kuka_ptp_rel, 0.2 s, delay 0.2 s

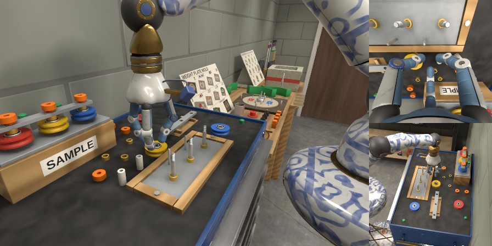R joints 1 38 45 87 -27 67 -12, 500 244 70, -2 0 -100, 50 87 -1, 26, tips 0 -21 147, 18 10 147, -18 10 147. Torso joints 574. Base. Camera 234 569 295, 45 -79 -41, -87 -50 1

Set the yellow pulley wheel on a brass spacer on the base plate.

PTP_REL {A1 1.62, A2 0.77, A3 -0.36, A4 -0.66, A5 0.17, A6 0.22, A7 -2.24}
GRIP(26.2)
